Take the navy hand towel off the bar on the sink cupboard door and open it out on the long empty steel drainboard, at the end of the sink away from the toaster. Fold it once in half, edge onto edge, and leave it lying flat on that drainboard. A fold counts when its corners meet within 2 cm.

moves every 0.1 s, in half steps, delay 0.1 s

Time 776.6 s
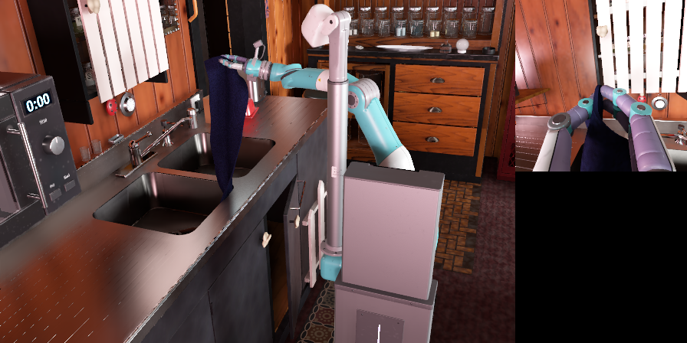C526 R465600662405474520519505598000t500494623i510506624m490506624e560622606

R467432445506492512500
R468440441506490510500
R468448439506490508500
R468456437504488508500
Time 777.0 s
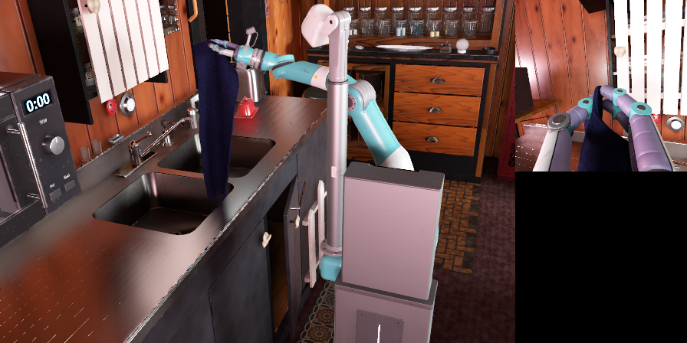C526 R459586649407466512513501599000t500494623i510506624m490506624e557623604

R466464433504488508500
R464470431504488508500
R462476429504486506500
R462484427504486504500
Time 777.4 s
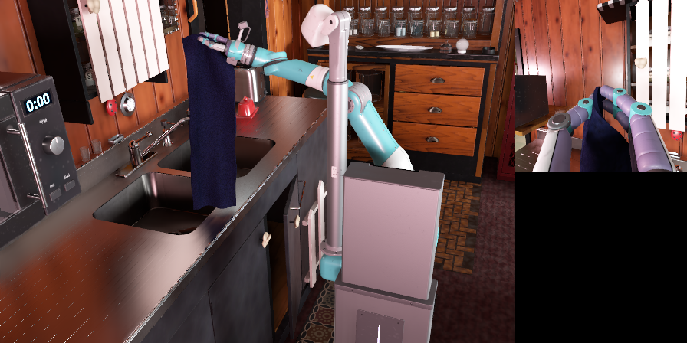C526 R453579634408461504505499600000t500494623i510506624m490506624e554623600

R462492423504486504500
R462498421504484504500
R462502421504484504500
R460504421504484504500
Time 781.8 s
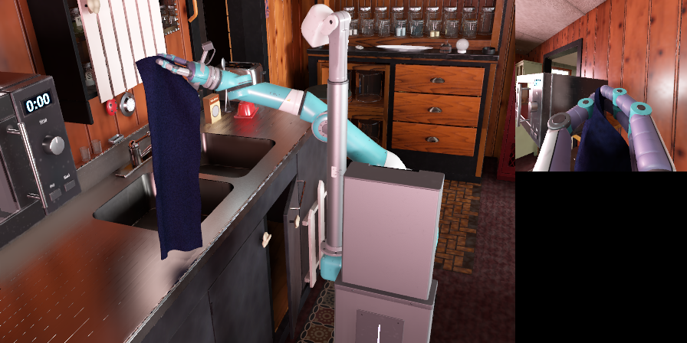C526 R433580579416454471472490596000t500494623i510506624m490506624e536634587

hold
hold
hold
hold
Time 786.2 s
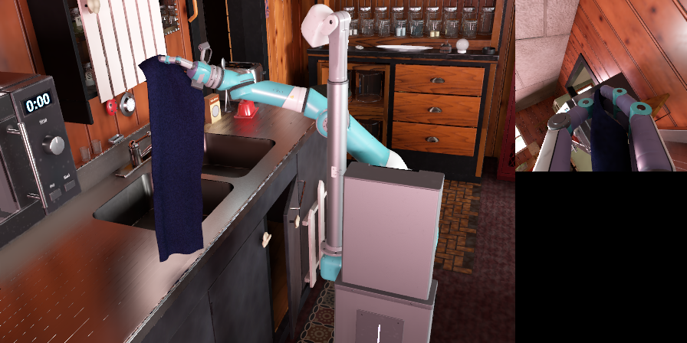C526 R434580581414456476453551572000t500494623i510506624m490506625e539631587

hold
hold
hold
hold
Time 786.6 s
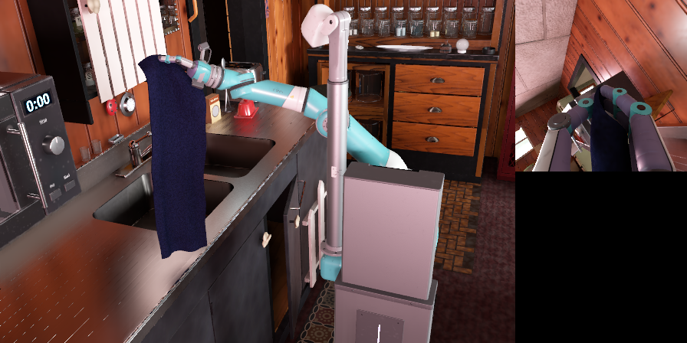C526 R434580581414456475453553571000t500494623i510506624m490506624e539631587

hold
hold
hold
hold
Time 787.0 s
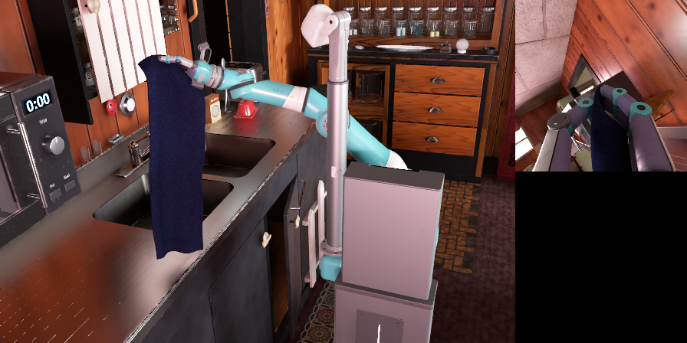C526 R434580581414456475453553571000t500494623i510506624m490506624e539631587

hold
hold
hold
hold
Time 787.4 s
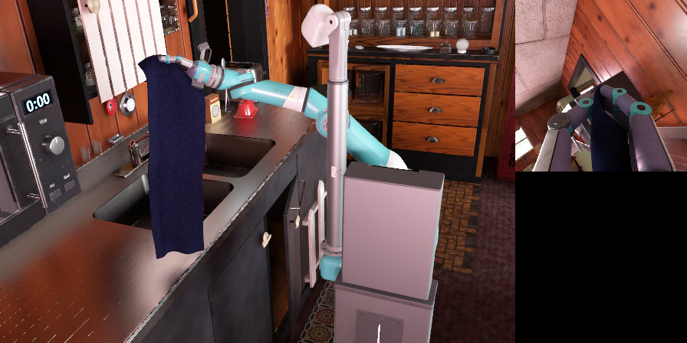C526 R434580581414456475453553571000t500494623i510506624m490506624e539631587

hold
hold
hold
hold
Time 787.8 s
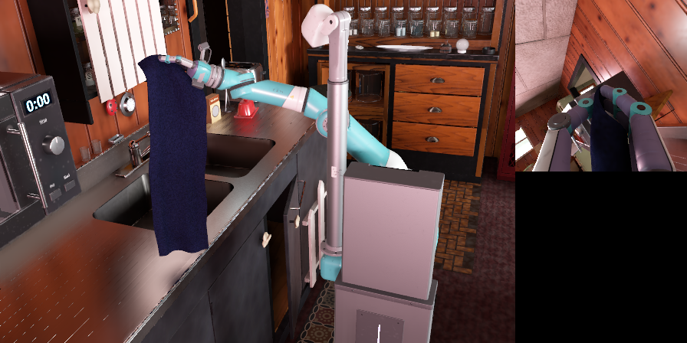C526 R434580581414456475453553571000t500494623i510506624m490506624e539631587

hold
hold
hold
hold
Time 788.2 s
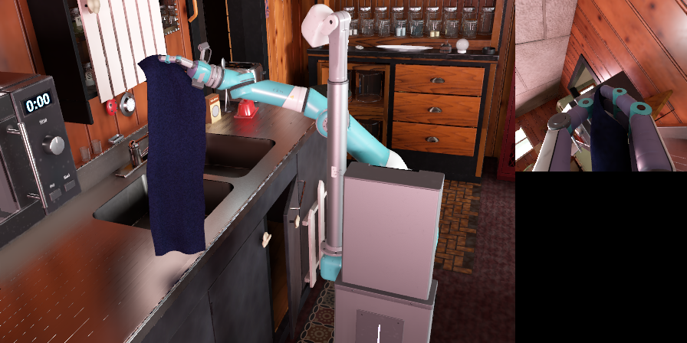C526 R434580581414456475453553571000t500494623i510506624m490506624e539631587

hold
hold
hold
hold
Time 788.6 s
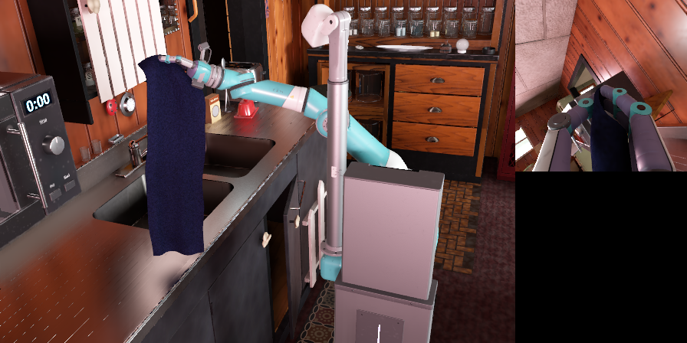C526 R434580581414456475453553571000t500494623i510506624m490506624e539631587

hold
hold
hold
hold
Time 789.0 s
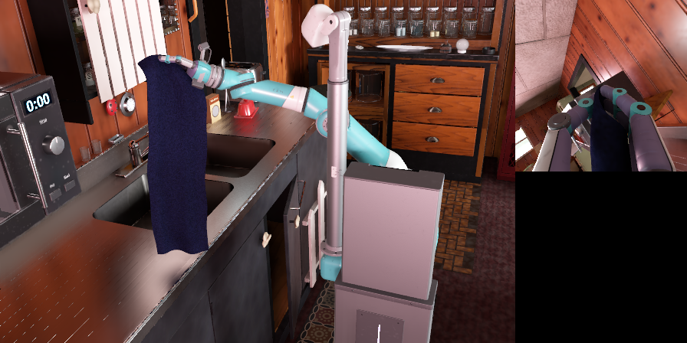C526 R434580581414456475453553571000t500494623i510506624m490506624e539631587

hold
hold
hold
hold
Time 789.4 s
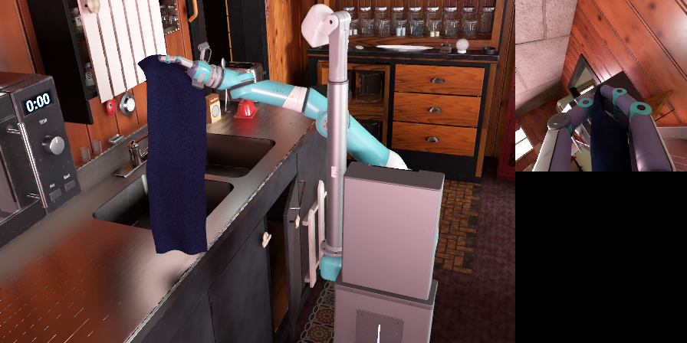C526 R434580581414456475453553571000t500494623i510506624m490506624e539631587

hold
hold
hold
hold
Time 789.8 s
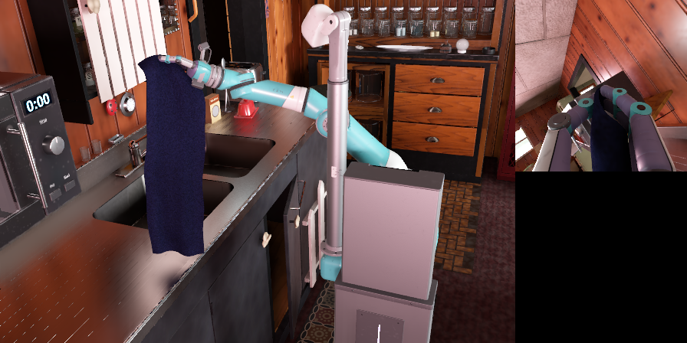C526 R434580581414456475453553571000t500494623i510506624m490506624e539631587

hold
hold
hold
hold
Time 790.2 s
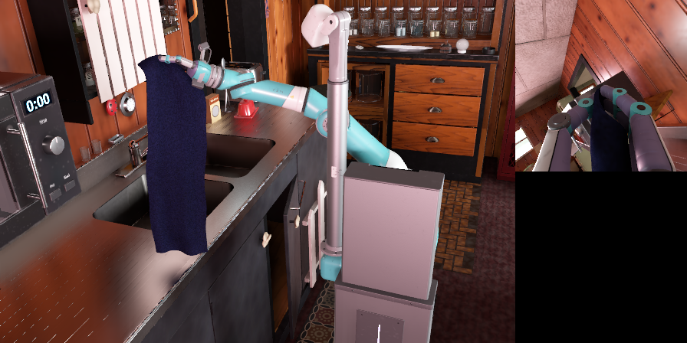C526 R434580581414456475453553571000t500494623i510506624m490506624e539631587

hold
hold
hold
hold
hold
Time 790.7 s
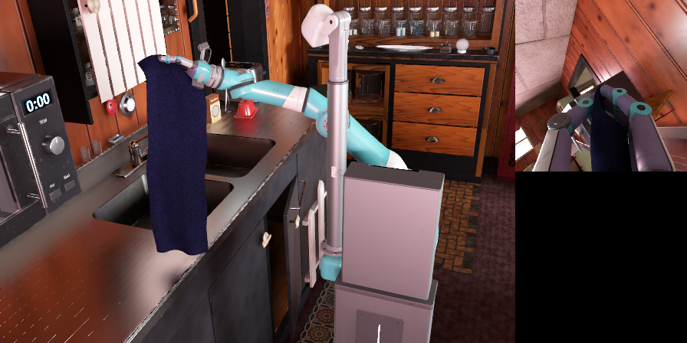C526 R434580581414456475453553571000t500494623i510506624m490506624e539631587

hold
hold
hold
R488496504498500500500
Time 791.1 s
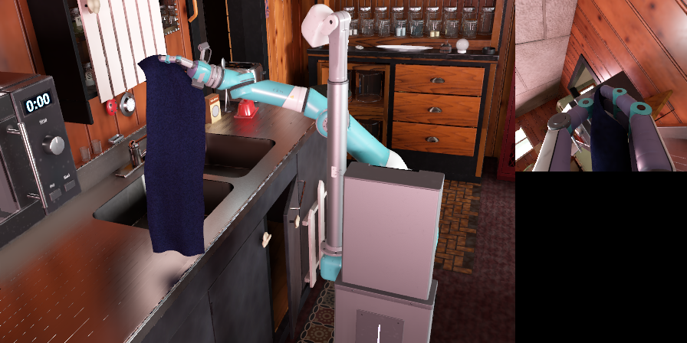C526 R434580581414456475453553571000t500494623i510506624m490506624e539631587

R488496504494498498500
R488496502490496496500
R490494502484492494500
R490494502478488491500
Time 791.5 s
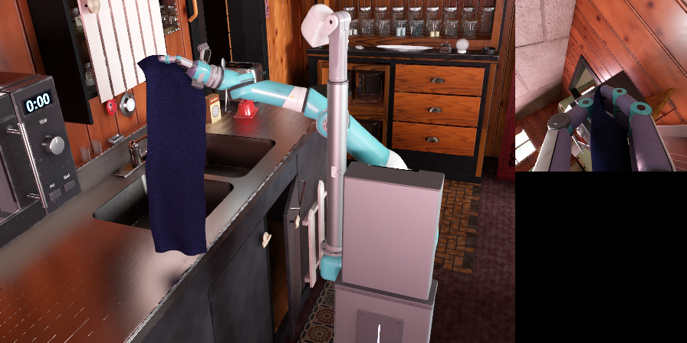C526 R434580581413456476453557567000t500494623i510506624m490506624e539631587

R490496502472486489500
R488496502468486489500
R488494502466484489500
R488494502464484487500
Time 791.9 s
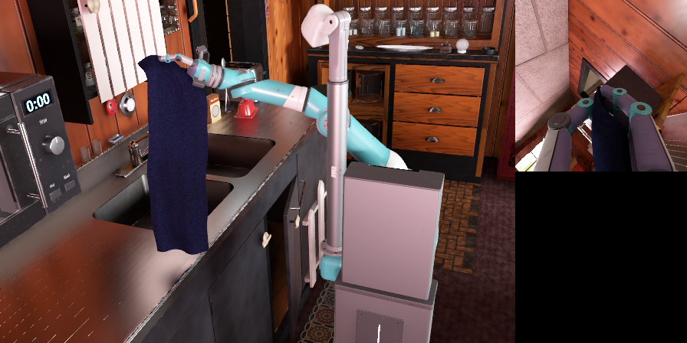C526 R434580581413458476451573549000t500494623i510506624m490506624e539630586

R488494504464484487500
R490494502466484487500
R490496504466482487500
R488494504466484487500
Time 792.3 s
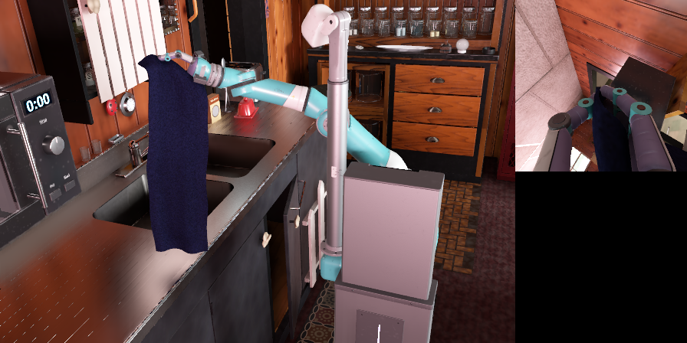C526 R434580581412460476454586523000t500494623i510506624m490506624e540630587

R488494504466484489500
R488494502466484489500
R488494502468484489500
R488494502472486489500
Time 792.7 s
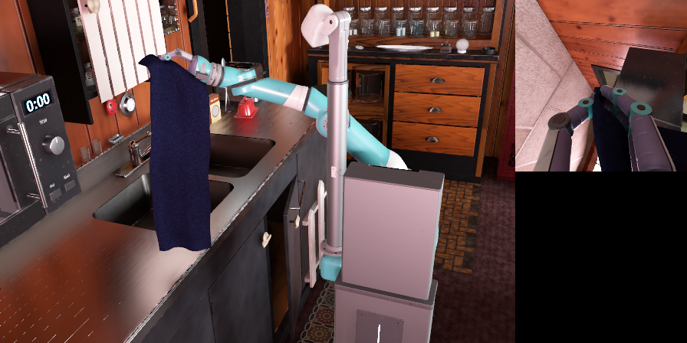C526 R434580581411461475461592496000t500494623i510506624m490506624e539631587

R488494502480490491500
R488494504488494496500
R488494504494498498500
hold
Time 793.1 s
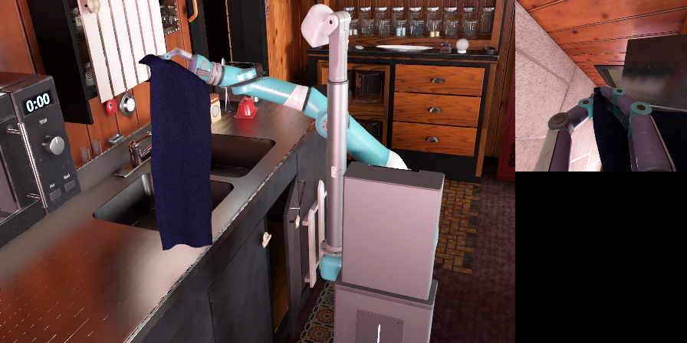C526 R434580580411462475466592482000t500494623i510506624m490506624e539631587

hold
hold
hold
hold
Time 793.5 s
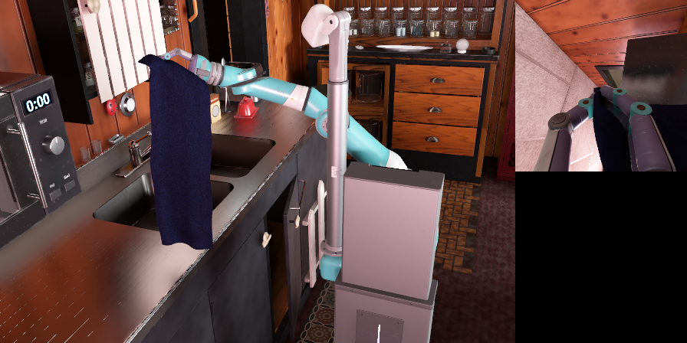C526 R434580580411462475466592482000t500494623i510506624m490506624e539631587

hold
hold
hold
hold
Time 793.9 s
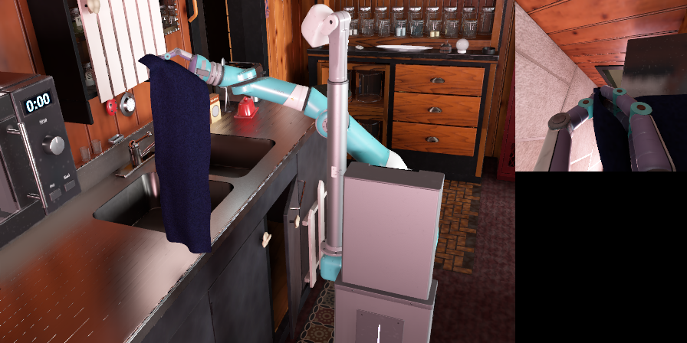C526 R434580580411462475466592482000t500494623i510506624m490506624e539631587

hold
hold
hold
hold
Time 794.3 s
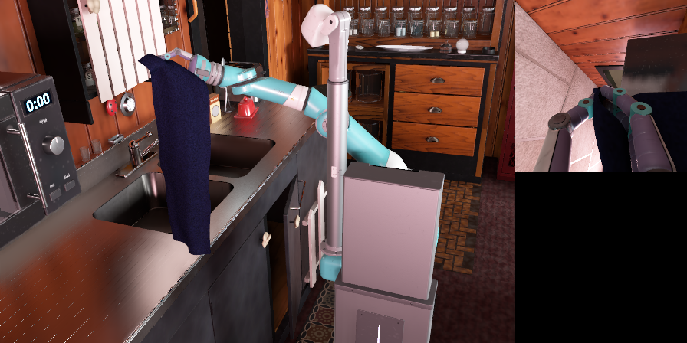C526 R434580580411462475466592482000t500494623i510506624m490506624e539631587

hold
hold
hold
hold
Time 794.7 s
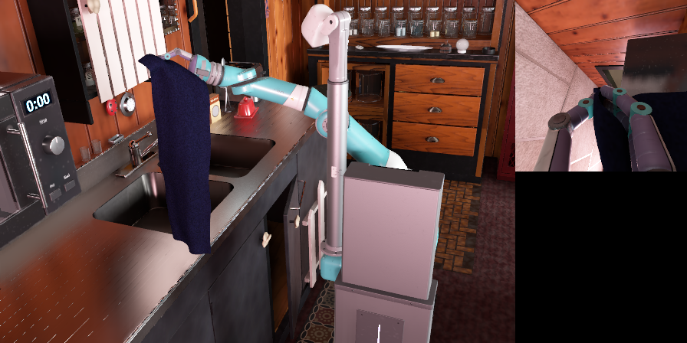C526 R434580580411462475466592482000t500494623i510506624m490506624e539631587

hold
hold
hold
hold
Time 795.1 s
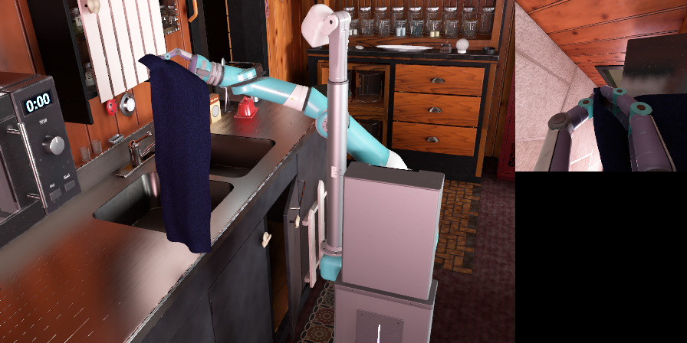C526 R434580580411462475466592482000t500494623i510506624m490506624e539631587

hold
hold
hold
hold
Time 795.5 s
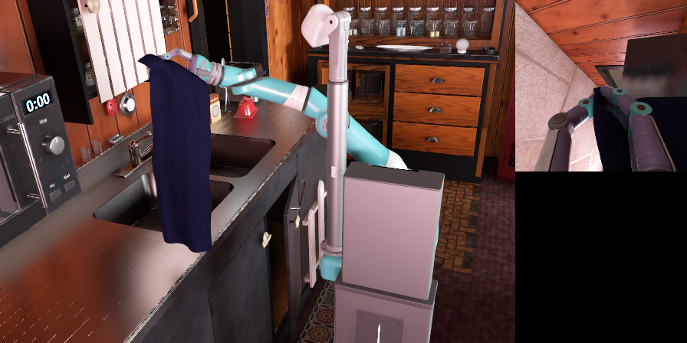C526 R434580580411462475466592482000t500494623i510506624m490506624e539631587

hold
hold
R488496506
R486496506
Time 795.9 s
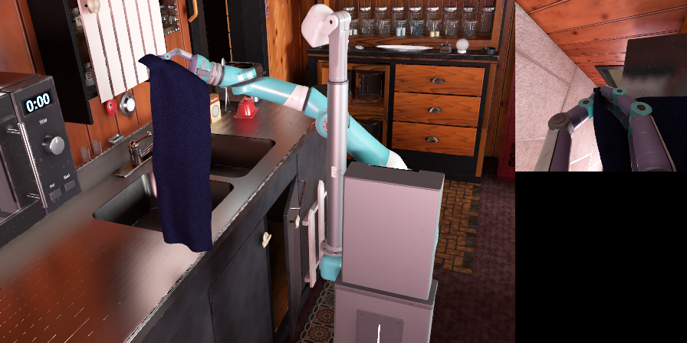C526 R434580580411462475466592482000t500494623i510506624m490506624e539631587

R486496508500502498500
R484498510500504498500
R484498510
R484498510498504500500
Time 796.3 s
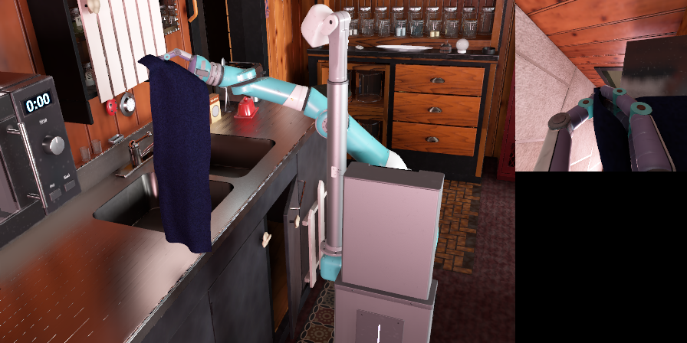C526 R433581582410463476466592482000t500494623i510506624m490506624e539631587

R484500512498504500500
R482500514500506498500
R482500516500506498500
R482502516500506498500
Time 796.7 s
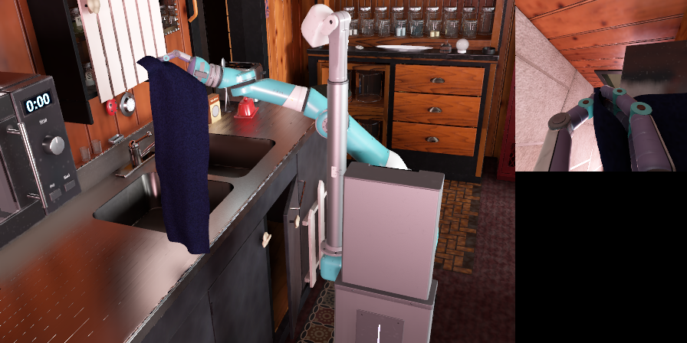C526 R432582584409463480466593483000t500494623i510506624m490506624e538631587

R482502516500506498500
R482500514500506498500
R480500513500506498500
R480500513500506498500
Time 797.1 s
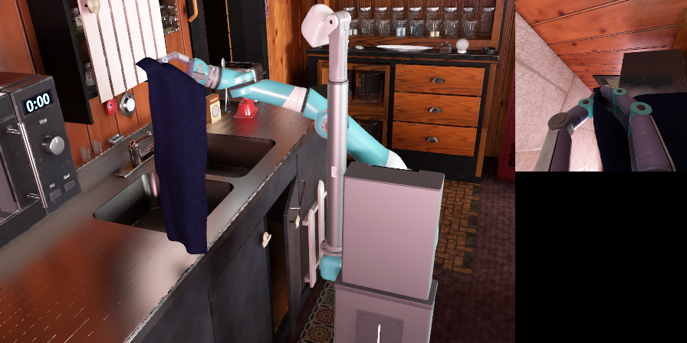C526 R431583586408464484466593485000t500494623i510506624m490506624e538632587

R482500514500506498500
R484498512500504500500
R484498512500504500500
R482498512
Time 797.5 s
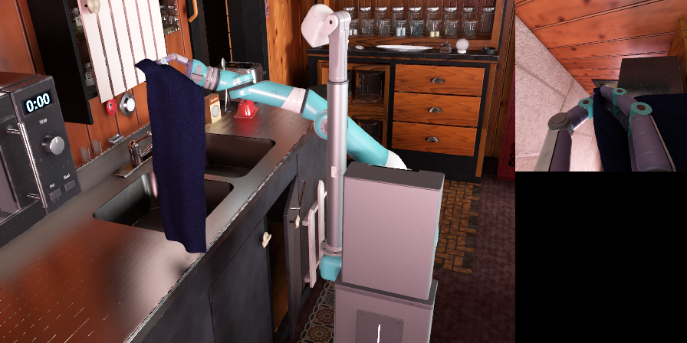C526 R430585588408464487466593486000t500494623i510506624m490506624e538632587

R484496510500502498500
R486494508500502498500
R486494506
R486494504
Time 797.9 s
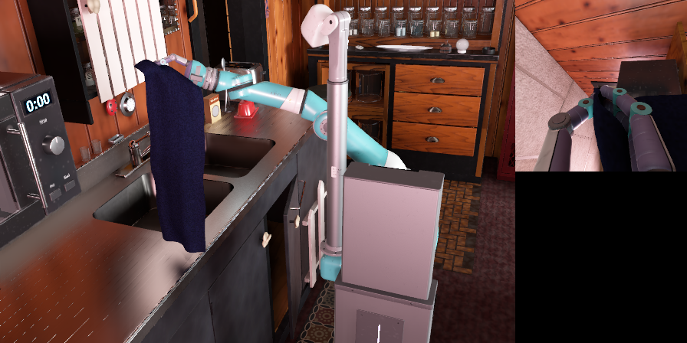C526 R429585589407465488467593487000t500494623i510506624m490506624e537632587

hold
hold
hold
hold
hold
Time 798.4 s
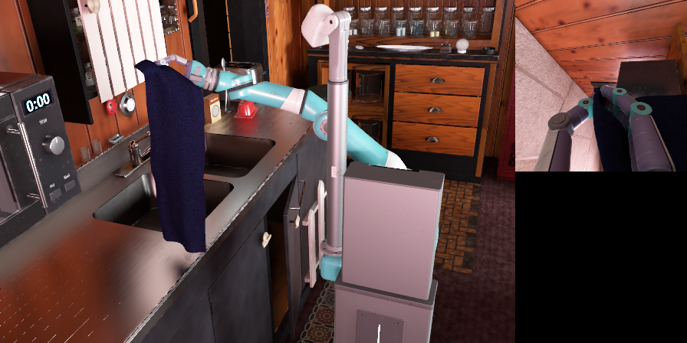C526 R429585589407465488467593487000t500494623i510506624m490506624e537632587

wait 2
R486494504
R486496502502500500500
R484498500
R482498500504498500500
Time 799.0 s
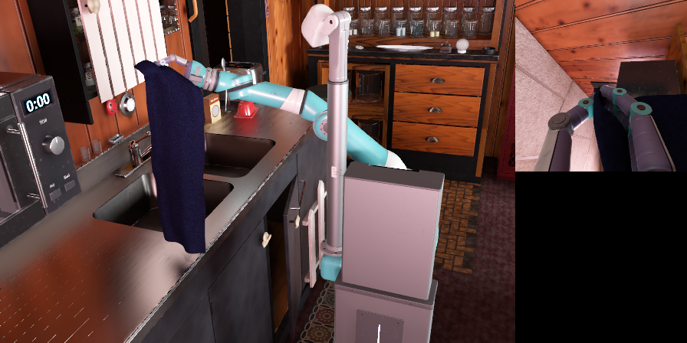C526 R429586589407465488466593488000t500494623i510506624m490506624e537632587

R482500498506498500500
R482500498506498500500
R482500498504498500500
R482500498504496502500
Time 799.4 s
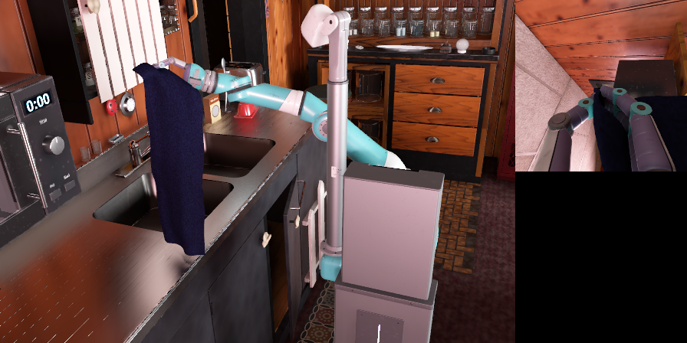C526 R428587587407465486466594491000t500494623i510506624m490506624e536634587

R482500498506496502500
R482502500506498500500
R482502500506498500500
R484502500504498500500
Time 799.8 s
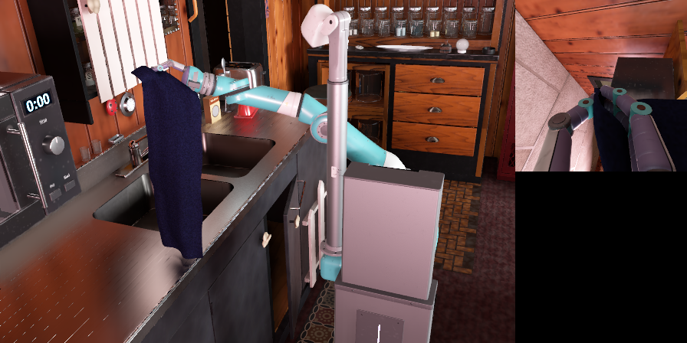C526 R427589586408465483465594494000t500494623i510506624m490506624e535635588

R486504506504498498500
R490508512504498498500
R493512520504498498500
R497514524504500498500
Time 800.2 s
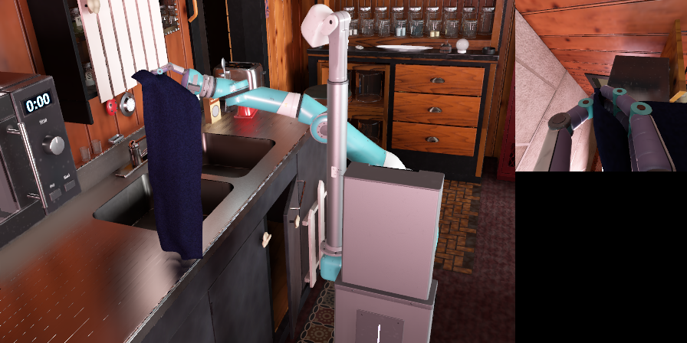C526 R427591587408466480466594497000t500494623i510506624m490506624e536634589

R497516524504500496500
R499518524
R501520528504500496500
R503522530504500496500
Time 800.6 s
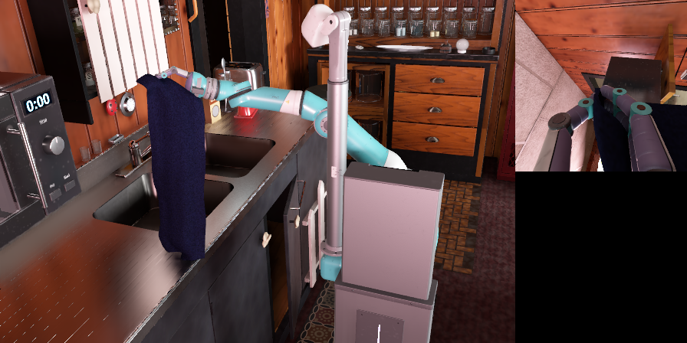C526 R429596591407468479468595499000t500494623i510506624m490506624e540631590

R507526534506504496500
R509532536508506496500
R513534538508506494500
R513536540508508492500
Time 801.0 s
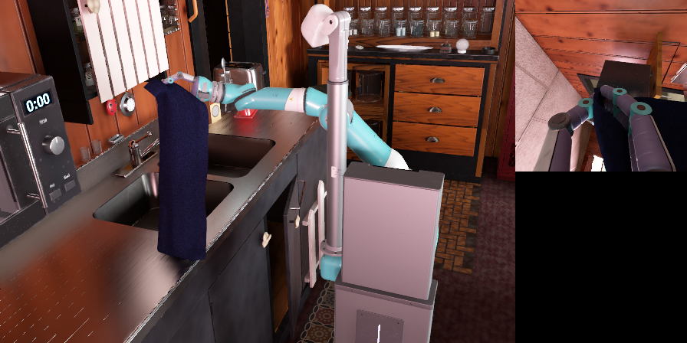C526 R432602598406471481470595505000t500494623i510506624m490506624e544627592

R513538540510510492500
R515536540510508494500
R513536538508508494500
R511532536508508496500
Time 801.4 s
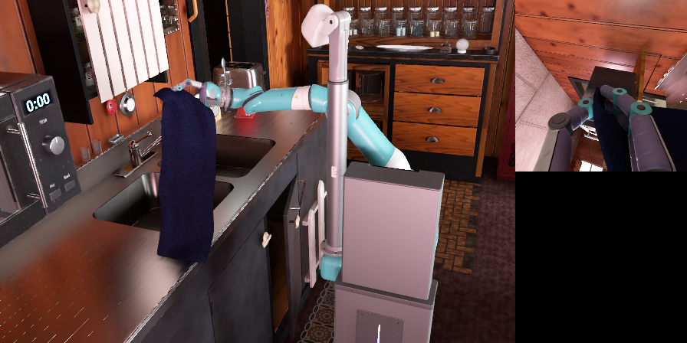C526 R436610606404477485475596513000t500494623i510506624m490506624e549624594

R507526528506506496500
R503516520504504496500
R500508512
hold
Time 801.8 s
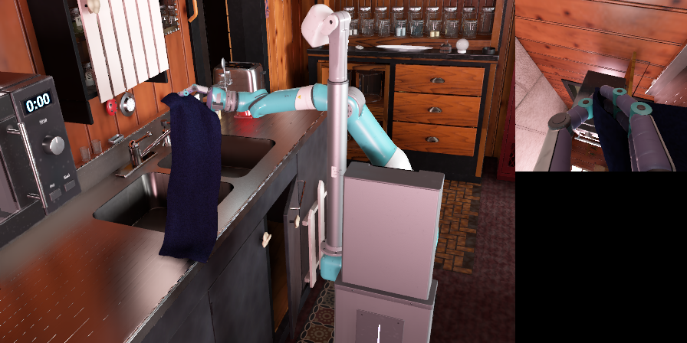C526 R439615611403480488478596518000t500494623i510506624m490506624e550624595

hold
hold
hold
R494500502
